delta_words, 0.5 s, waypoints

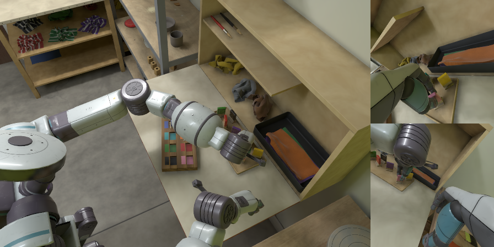R 167 940 339, 0 100 0, 90 0 43, 74, tips 21 10 153, 30 105 154, 5 106 155. L 235 1027 624, 3 100 6, -39 6 -92, 7, tips 21 -43 153, 30 -71 155, 6 -72 155. Base. Camera 1088, 0 80 61, 100 0 0

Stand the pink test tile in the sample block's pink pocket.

Rt500500500i500500500m500500500 L left 15 up 74 near 1 cw 2 close 7t502489497i500508498m500504499 B500500500
